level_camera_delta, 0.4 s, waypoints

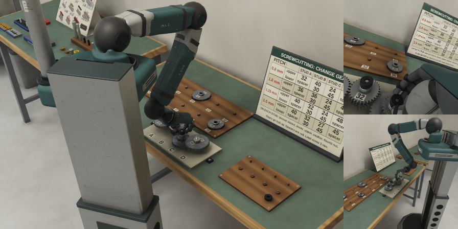R -63 1104 1506, -9 94 32, 95 -2 32, 17, tips 10 31 123, 24 62 125, 6 63 124. Base. Camera 1173, -5 56 83, 100 9 0

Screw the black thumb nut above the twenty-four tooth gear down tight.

R502501500504505501484t517537482i496481492m500484493 B500500500
